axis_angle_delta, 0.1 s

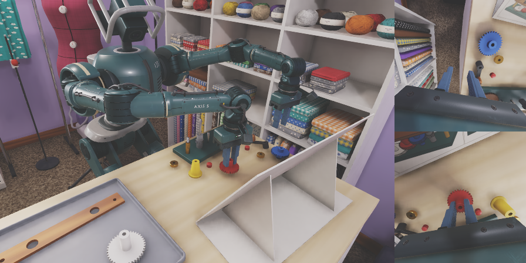R 546 -38 44, 1 0 -100, -38 -92 -1, 19. L 590 233 88, 0 -1 -100, -31 -95 1, 35. Base. Camera 843 -605 520, -52 69 -51, 78 62 4

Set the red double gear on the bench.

right position: 0.0 0.0 -0.7; rotation: 0.12 -0.94 0.31 0.1; gripper: 0.0
left position: 0.0 0.0 0.0
base: 0.0 0.0 0.0
